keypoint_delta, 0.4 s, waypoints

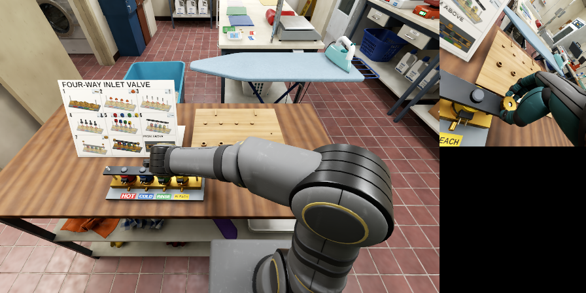R -82 506 343, 3 100 1, 38 -2 92, 23, tips 11 22 104, 20 57 105, 5 59 105. Base. Camera 1480, 0 76 65, 100 0 0

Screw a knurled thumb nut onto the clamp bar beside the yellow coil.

R504498514496501490505499516t501492500i500507500m500507500
